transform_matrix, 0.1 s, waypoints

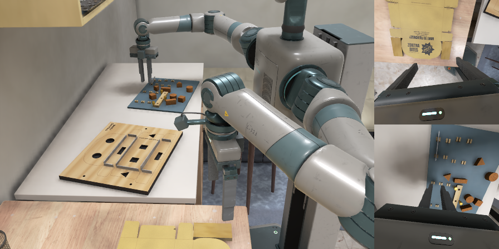R 475 -671 81, 0 1 -100, -92 40 0, 26. L 355 364 207, 0 0 -100, 0 -100 0, 128. Base. Camera 516 980 761, -12 -86 -50, -99 16 -3
right matrix: -0.403 -0.915 0.003 0.475 -0.915 0.403 0.009 -0.671 -0.009 0.001 -1.000 0.081; gripper: 0.026
left matrix: 1.000 0.002 0.000 0.355 0.002 -1.000 -0.003 0.364 0.000 0.003 -1.000 0.207; gripper: 0.128
base: 0.000 0.000 0.000

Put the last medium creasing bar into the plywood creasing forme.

right matrix: -0.422 -0.907 0.001 0.451 -0.907 0.422 0.002 -0.750 -0.002 0.001 -1.000 0.078
left matrix: 1.000 0.002 -0.001 0.355 0.002 -1.000 0.000 0.364 -0.001 0.000 -1.000 0.207
base: -0.001 0.000 0.000
